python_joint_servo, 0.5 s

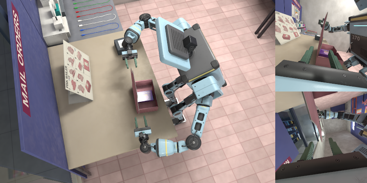R joints 79 58 -51 117 146 -35 112, 469 -102 275, 11 99 0, -99 11 1, 50. L joints 86 58 -69 77 -12 80 -101, 511 254 160, -12 -99 1, -99 12 1, 50. Torso joints 378. Base. Camera 712 719 1682, -14 -40 -91, -96 29 3
right.servo_j([1.386, 1.017, -0.887, 2.047, 2.548, -0.618, 1.955])
right.gripper.move(0.050)
left.servo_j([1.498, 1.020, -1.208, 1.347, -0.213, 1.396, -1.770])
left.gripper.move(0.050)
torso.move(0.378)
base.move(0.000, 0.000, 0.000)

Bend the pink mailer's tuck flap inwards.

right.servo_j([1.396, 0.982, -0.909, 2.040, 2.522, -0.587, 1.968])
right.gripper.move(0.042)
left.servo_j([1.496, 0.998, -1.215, 1.424, -0.228, 1.297, -1.755])
left.gripper.move(0.046)
